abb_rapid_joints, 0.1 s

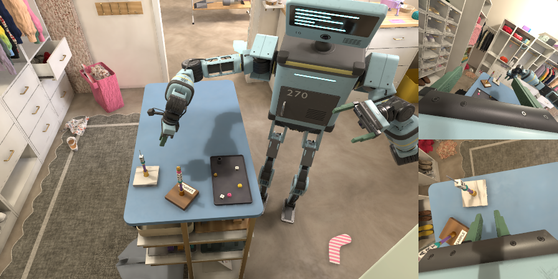R joints 82 71 -63 88 -119 90 76, 500 -574 177, 18 -33 -92, -88 -48 0, 26. L joints 55 33 -11 135 -114 63 26, 445 117 430, 60 -80 -7, -76 -59 27, 110. Torso joints 489. Base. Camera 1242 -80 1046, -67 -24 -71, -34 94 -1
T_ROB_R: MoveAbsJ [82.4,70.5,-63.3,87.9,-119.1,90.1,75.8], vmax, fine, tool0;
T_ROB_R: g_MoveTo 26.4;
T_ROB_L: MoveAbsJ [55.0,33.3,-11.2,135.0,-114.0,62.9,25.5], vmax, fine, tool0;
T_ROB_L: g_MoveTo 110.0;
Set_torso [489.3];
Set_base [0.0,0.0,0.0];

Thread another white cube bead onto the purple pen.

T_ROB_R: MoveAbsJ [77.4,76.6,-63.9,100.7,-117.2,86.1,77.3], vmax, fine, tool0;
T_ROB_L: MoveAbsJ [55.1,33.3,-11.3,135.1,-114.1,63.0,25.7], vmax, fine, tool0;
